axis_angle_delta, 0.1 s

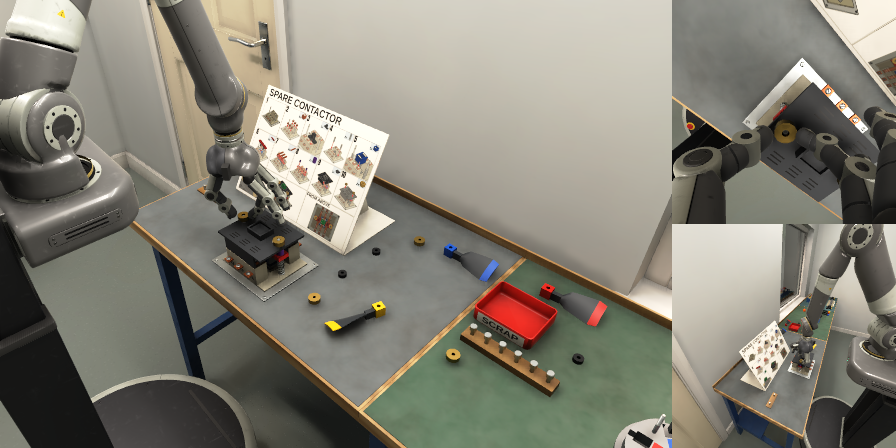R 401 3 125, 2 -1 -100, 70 -72 2, 24, tips 0 -24 175, 30 95 176, 0 24 179, -30 95 176. Base. Camera -90 -890 831, 52 60 -60, 75 -66 -1

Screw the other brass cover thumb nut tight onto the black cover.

position: 0.0 0.0 0.8; rotation: 0.02 0.01 1.00 23.5; gripper: 2.7; thumb: 0.0 -0.2 0.0; index: 0.0 0.0 0.0; middle: 0.0 0.1 -0.1; ring: 0.0 0.0 0.0
base: 0.0 0.0 0.0
